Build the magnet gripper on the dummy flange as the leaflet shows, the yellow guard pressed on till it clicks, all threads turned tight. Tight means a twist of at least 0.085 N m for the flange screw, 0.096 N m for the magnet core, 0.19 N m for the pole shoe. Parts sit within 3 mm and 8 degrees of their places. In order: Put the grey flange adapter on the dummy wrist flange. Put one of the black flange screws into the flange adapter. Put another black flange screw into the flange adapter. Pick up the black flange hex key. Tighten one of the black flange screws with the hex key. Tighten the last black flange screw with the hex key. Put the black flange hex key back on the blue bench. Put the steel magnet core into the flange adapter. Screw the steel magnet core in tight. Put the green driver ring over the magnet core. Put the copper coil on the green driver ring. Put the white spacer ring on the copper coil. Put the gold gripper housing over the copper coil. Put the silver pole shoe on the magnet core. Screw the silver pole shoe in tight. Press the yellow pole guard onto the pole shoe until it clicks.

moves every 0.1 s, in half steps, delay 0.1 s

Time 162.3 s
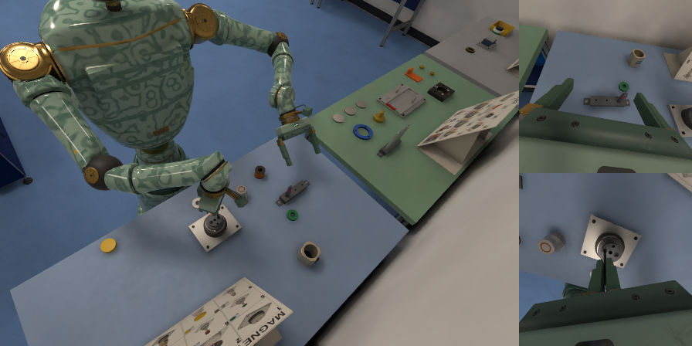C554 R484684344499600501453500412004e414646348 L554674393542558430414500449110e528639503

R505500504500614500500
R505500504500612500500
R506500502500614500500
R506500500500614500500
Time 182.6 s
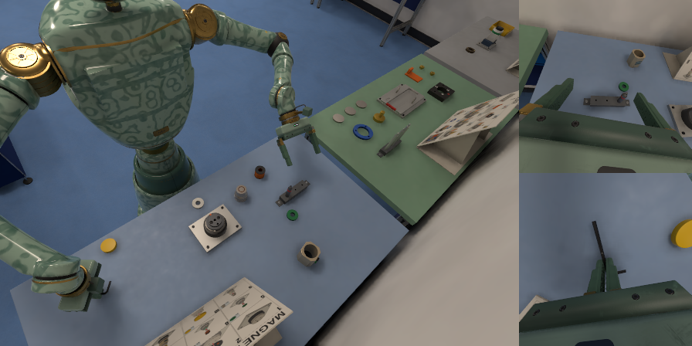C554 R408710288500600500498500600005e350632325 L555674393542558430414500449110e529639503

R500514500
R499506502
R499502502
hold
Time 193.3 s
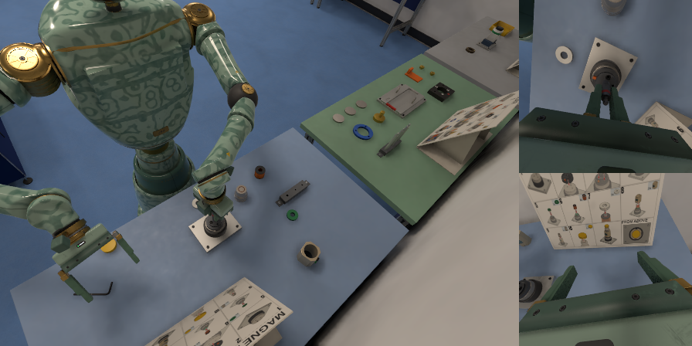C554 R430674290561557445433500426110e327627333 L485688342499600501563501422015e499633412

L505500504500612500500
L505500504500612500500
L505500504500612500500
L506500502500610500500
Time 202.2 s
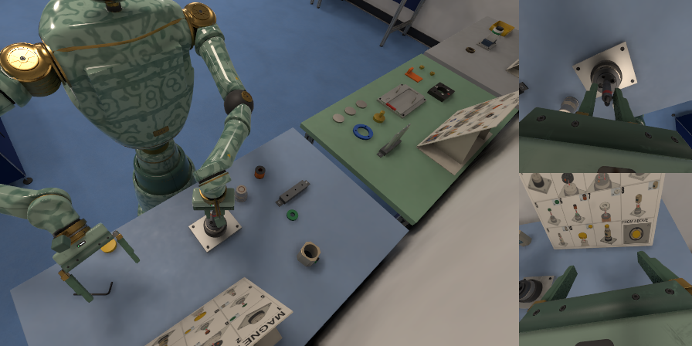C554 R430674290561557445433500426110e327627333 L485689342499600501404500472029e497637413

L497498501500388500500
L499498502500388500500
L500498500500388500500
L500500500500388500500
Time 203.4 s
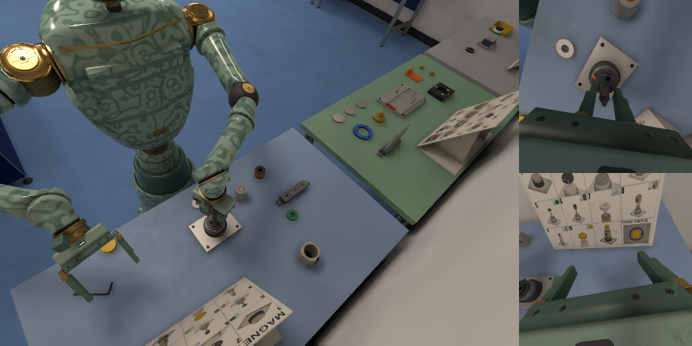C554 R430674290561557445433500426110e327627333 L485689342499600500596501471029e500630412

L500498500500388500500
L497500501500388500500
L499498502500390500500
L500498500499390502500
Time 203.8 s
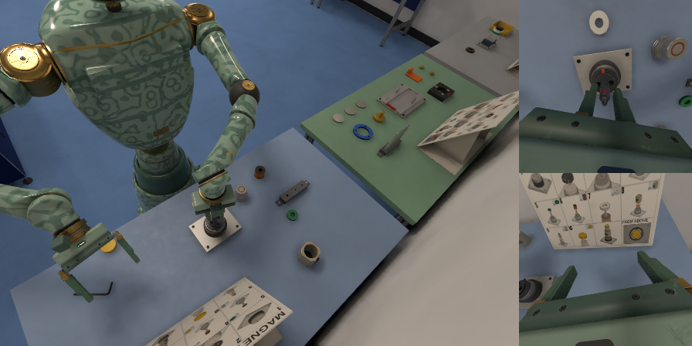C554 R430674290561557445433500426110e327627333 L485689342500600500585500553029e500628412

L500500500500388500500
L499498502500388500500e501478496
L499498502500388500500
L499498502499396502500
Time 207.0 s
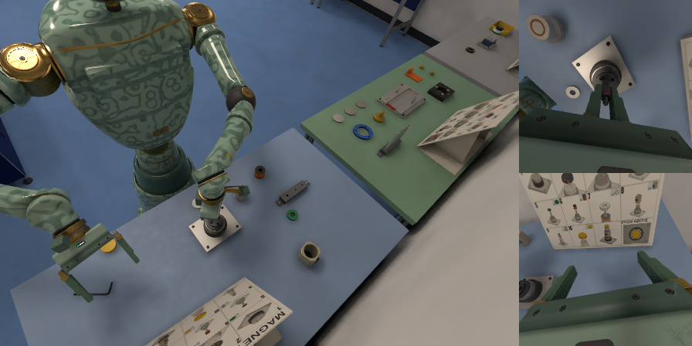C554 R430674290561557445433500426110e327627333 L484689342499600501473500404015e497636412

L506498502500612500500
L506498502500610500500
L504498501500610500500
L504498501500612500500
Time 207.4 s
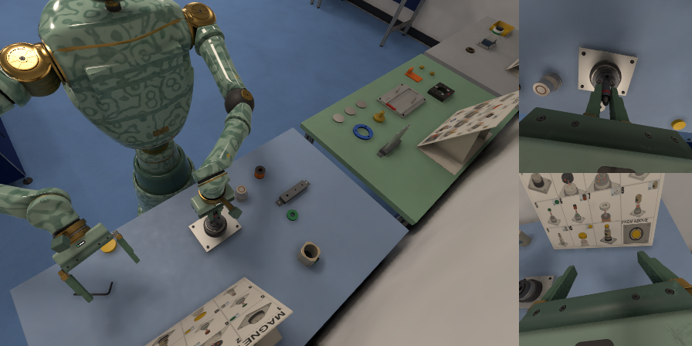C554 R430674290561557445433500426110e327627333 L485689342499600501409500458015e497638413

L504500501500604500500
L504498501500564500500
L504498501500522500500
L504498501500504500500
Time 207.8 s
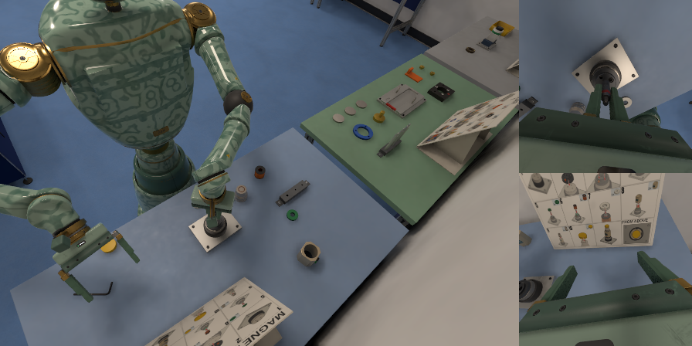C554 R430674290561557445433500426110e327627333 L485689342499600501401499517015e496639413

hold
hold
L504498501500498500514
hold
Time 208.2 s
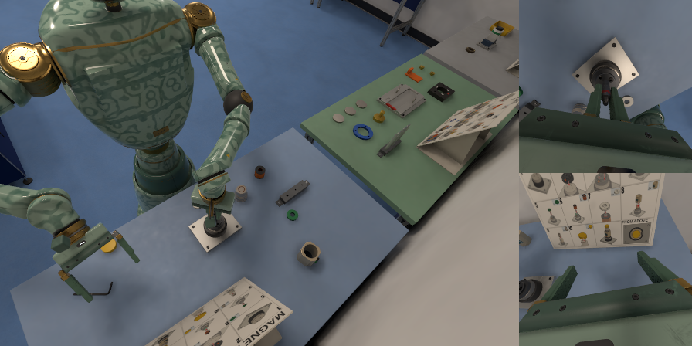C554 R430674290561557445433500426110e327627333 L485689342499600501402499518023e496639413

L502500501
hold
L497500501500492500500
L499498502500452500500
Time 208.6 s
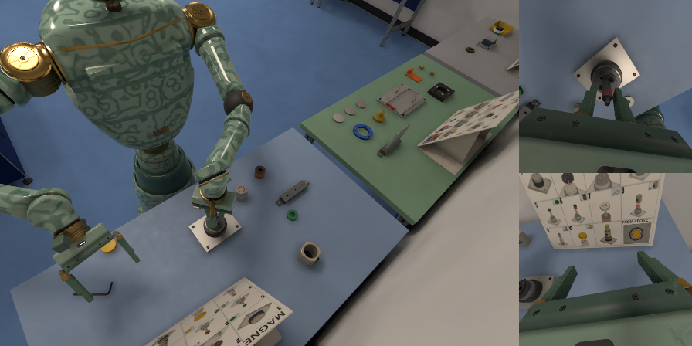C554 R430674290561557445433500426110e327627333 L485689342499600501401499515029e496639413

L500498500500410500500
L500498500500392500500
L498498499500388500500
L499498502500388500500e508486501
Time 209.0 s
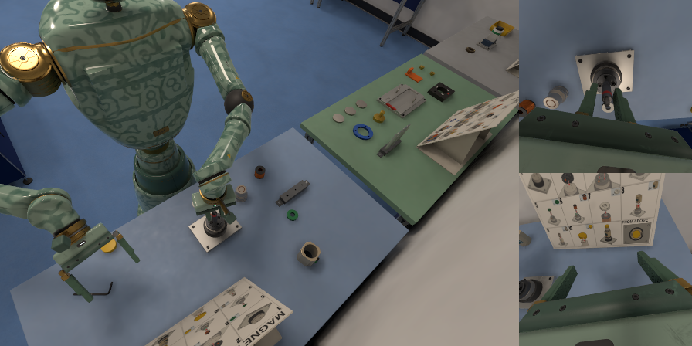C554 R430674290561557445433500426110e327627333 L485689342499600501418500443029e497638413

L499500502500388500500
L499500502500388500500
L500498500500388500500
L500498500500388500500
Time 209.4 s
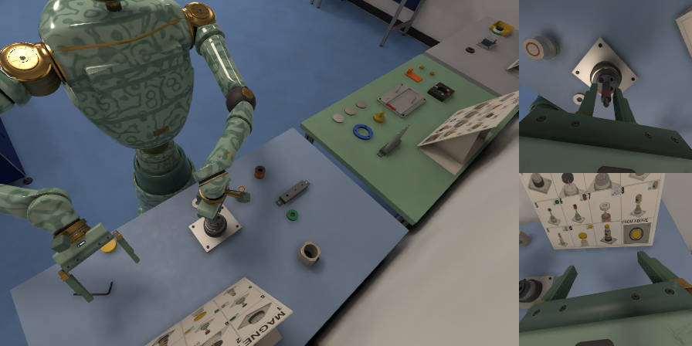C554 R430674290561557445433500426110e327627333 L485689342499600500489500401029e498635413

L499498502500390500500
L499498502500388500500
L500498500500388500500
L500500500500390500500
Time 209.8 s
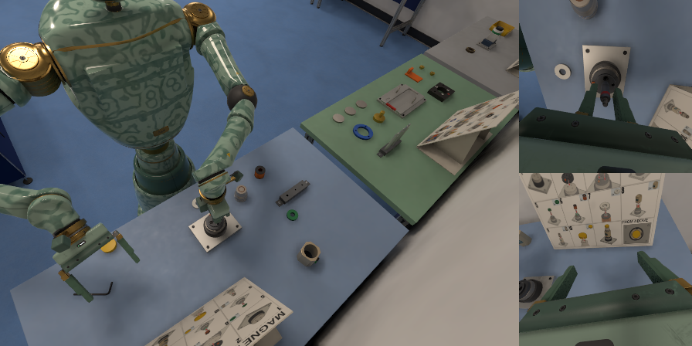C554 R430674290561557445433500426110e327627333 L485689342500600500568501427029e499633413

L499500502500388500500e507482498
L499498502499388502500
L500498500499388502500
L500498500500388500500
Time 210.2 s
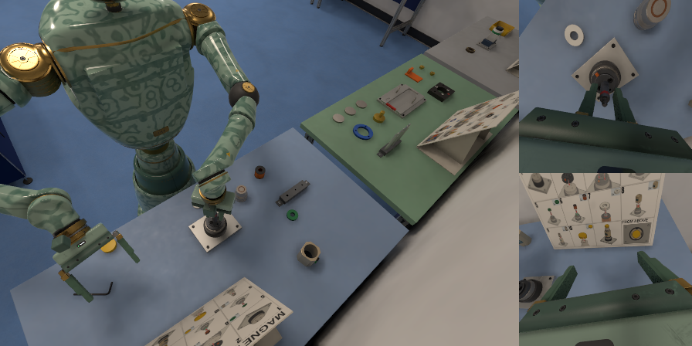C554 R430674290561557445433500426110e327627333 L485689342499600500600501503029e500630412

L499498502500388500500
L499498502500388500500
L499498502499388502500
L499500502499390502500
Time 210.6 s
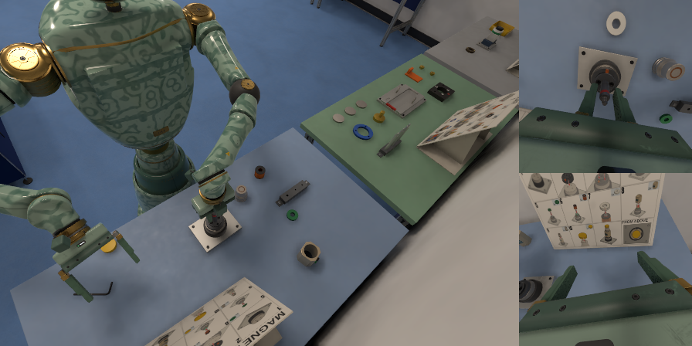C554 R430674290561557445433500426110e327627333 L485689343499600501563500578029e500627412

L500500500500390500500
L500498500500388500500
L497498501500396500500e501478498
L499498502500436500500
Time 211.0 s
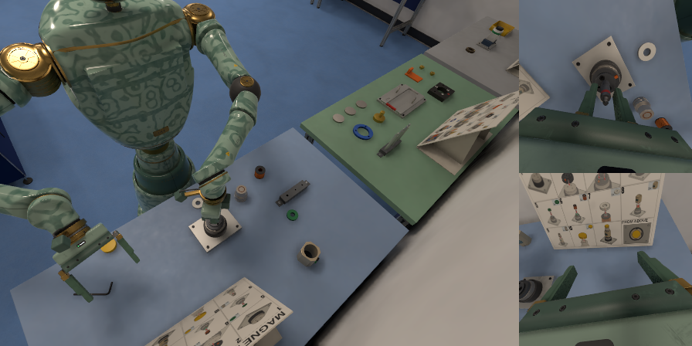C554 R430674290561557445433500426110e327627333 L485689342499600501485499599029e500624411

L500498500500478500500
hold
hold
L499500502500500500471
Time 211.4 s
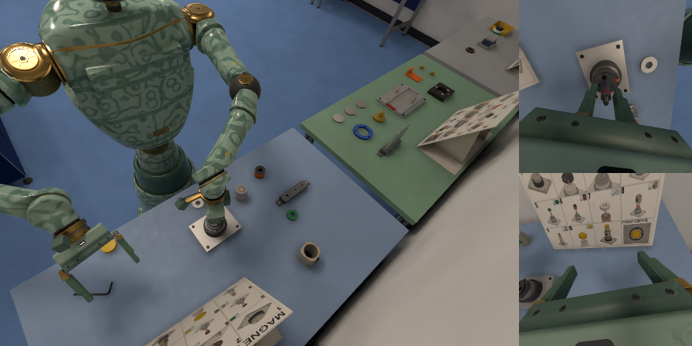C554 R430674290561557445433500426110e327627333 L485689342499600501476499597029e500623411

hold
hold
hold
L500498500500508500500
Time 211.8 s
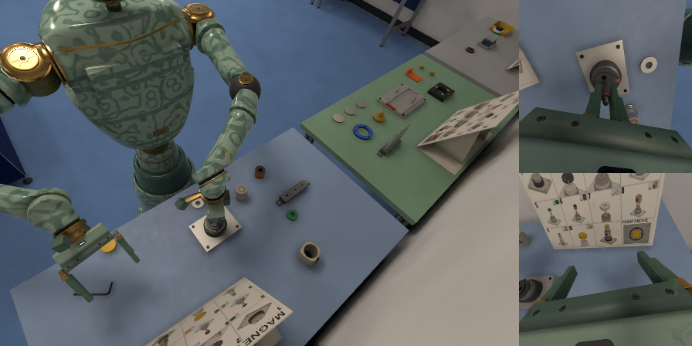C554 R430674290561557445433500426110e327627333 L485689342499600501475499597015e500623411

L500498500500544500500
L499498502500584500500
L499498502500600500500
L499498502500602500500
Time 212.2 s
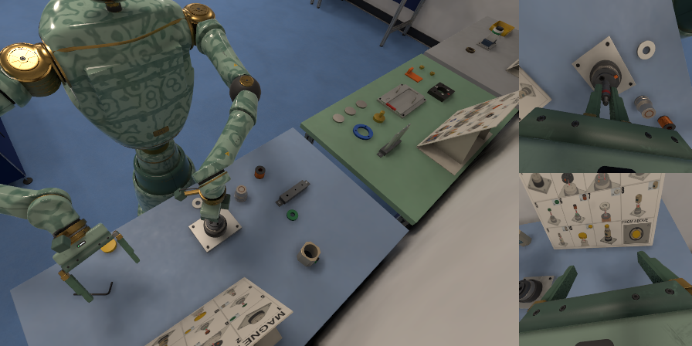C554 R430674289561557445433500426110e327627333 L485689342499600501528500596015e500625412

L501498503500604500500
L501498503500604500500
L501498503500602500500
L501498503500602500500
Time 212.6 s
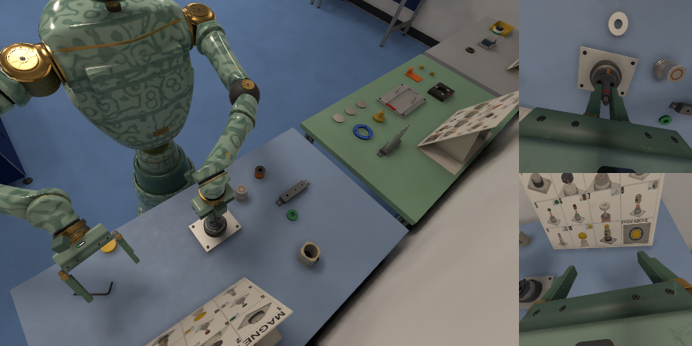C554 R430674289561557445433500426110e327627333 L485689342499600500588501548015e500629412

L501498503500604500500
L501498503500604500500
L503498503500602500500
L503498503500602500500
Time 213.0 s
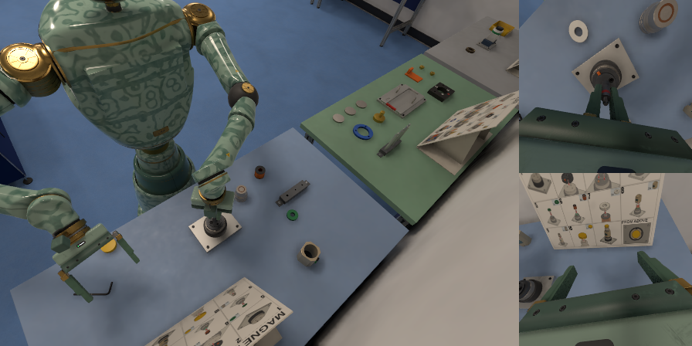C554 R430674289561557445433500426110e327627333 L485689342499600500596501472015e499632412

L503498503500604500500
L503498503500604500500
L503498503500602500500
L505498504500604500500
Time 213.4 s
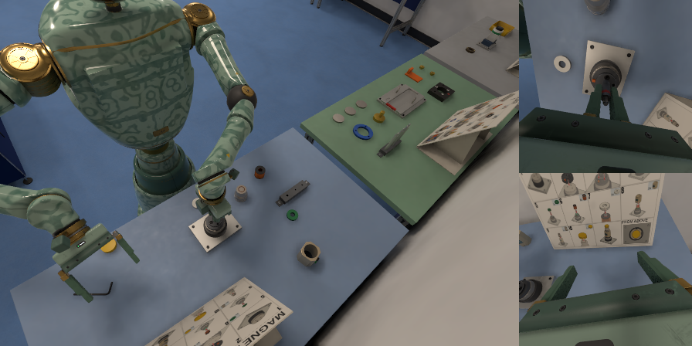C554 R430674290561557445433500426110e327627333 L484689342499600501548501412015e498634412

L505498504500604500500
L506498502500602500500
L506498502500602500500
L504498501498604499500
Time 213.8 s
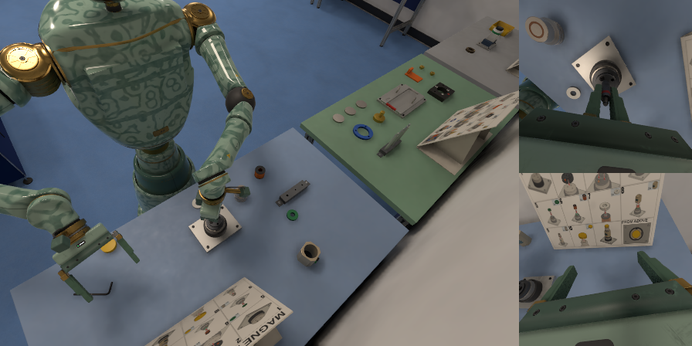C554 R430674290561557445433500426110e327627333 L485689342499600501472500404015e497636413

L503498503498604499500
L500498504501604498500
L500498504501604498500
L502498505500604500500
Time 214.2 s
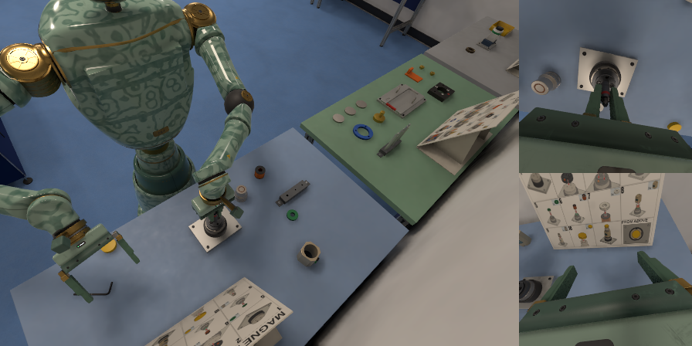C554 R430674289561557445433500426110e327627333 L485689342499600501412500452016e496638413

L503498503500606500500
L503500503500598500500
L503500503500560500500
L504500501500522500500
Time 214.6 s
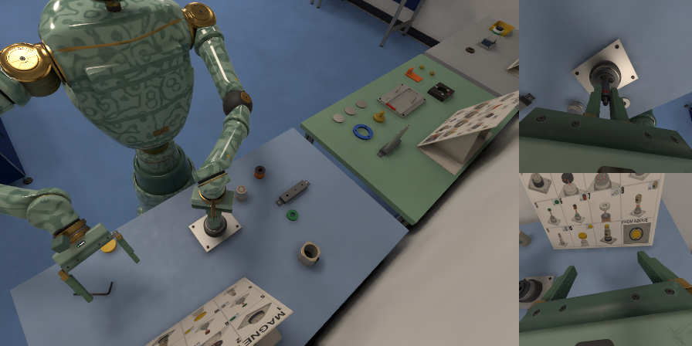C554 R430674290561557445433500426110e327627333 L485689342499600501401499515015e495639413

L504500501
hold
L504500501500500500524
hold
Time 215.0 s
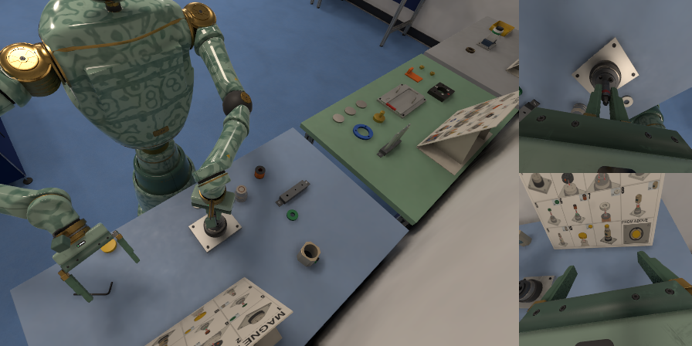C554 R430674290561557445433500426110e327627333 L485689342499600501402499517020e495639413

hold
hold
hold
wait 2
L499484502
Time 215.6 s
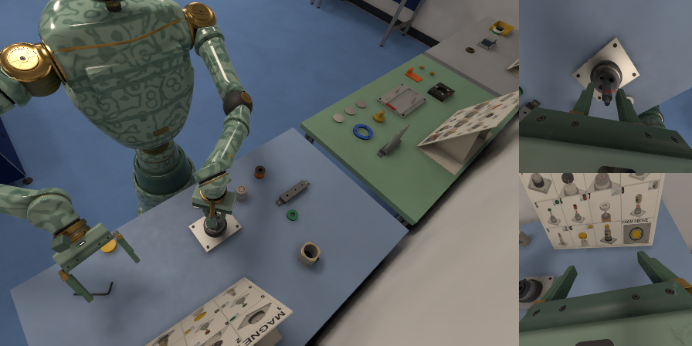C554 R430674290561557445433500426110e327627333 L485689342499600501402499517039e496639413

L500468504498500499503e515482501
L504452512495496496500e530478511
L509444527491490495511
L526456555485480490500
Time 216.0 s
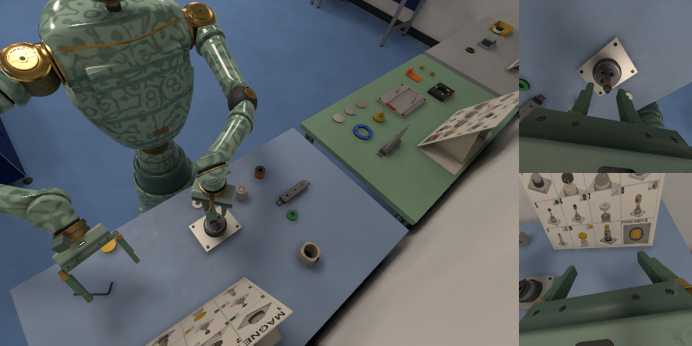C554 R430674290561557445433500426110e327627333 L486680345502600497401502514053e502636416

L548474578477472487510
L569488584473468488500
L585496575473466488511
L598506558471466487500
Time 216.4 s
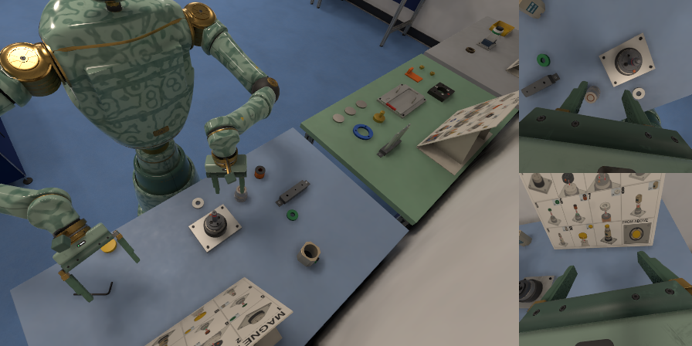C554 R430674290561557445433500425110e327627333 L500676362514597479401513490074e521639436

L605514544470468489511
L610522531469470491500
L611530518467470492510
L607540504466470494500
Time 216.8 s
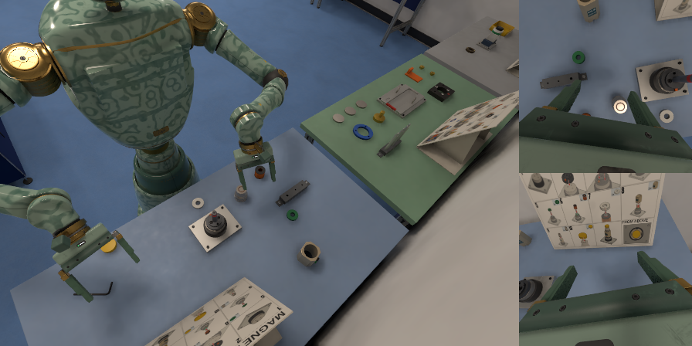C554 R430674290561557445433500426110e327627333 L523681369528588462408514464095e527646457

L603550492464472493511
L592558477463474495500
L580558468463476495504
L558548471472482496500
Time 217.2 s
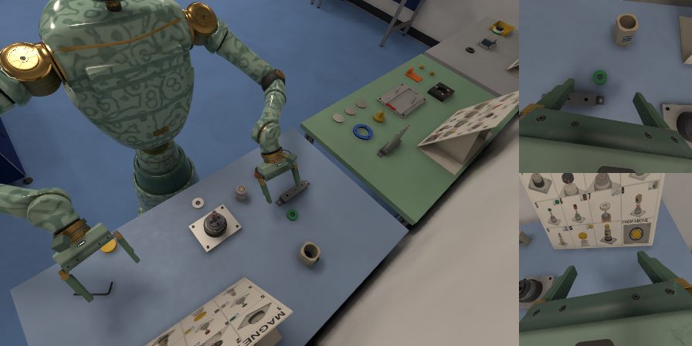C554 R430674290561557445433500426110e327627333 L544693364540575448418505443110e525654464

L534534478480488497500
L515516489
hold
hold
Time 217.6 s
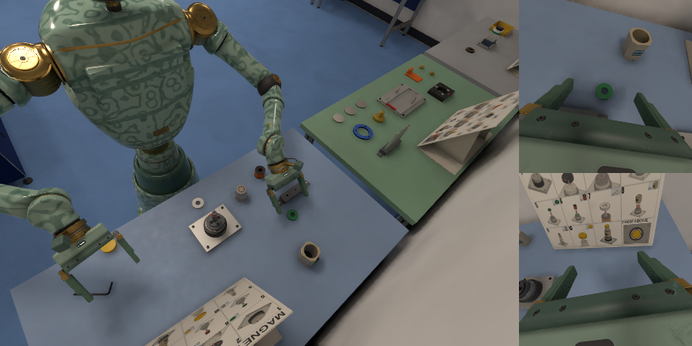C554 R430674290561557445433500426110e327627333 L549698362544570444421501439110e523657464

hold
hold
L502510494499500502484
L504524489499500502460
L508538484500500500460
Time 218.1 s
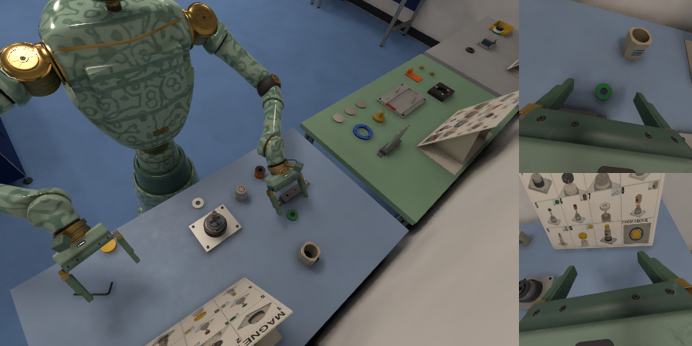C554 R430674290561557445433500426110e327627333 L549700360544570443421500439077e522658462

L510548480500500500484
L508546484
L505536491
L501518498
